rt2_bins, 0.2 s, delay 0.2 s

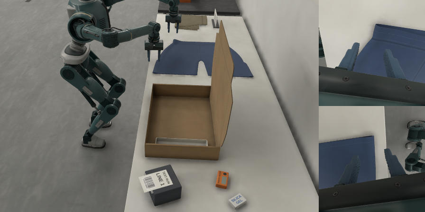R 475 -239 893, 0 -1 -100, -100 -9 0, 50. L 582 183 898, 0 0 -100, 100 -8 0, 50. Base. Camera 606 -1893 1811, -4 79 -61, 100 6 1

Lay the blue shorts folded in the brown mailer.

0 128 128 128 128 127 127 139 128 128 128 128 128 128 139 128 128 128
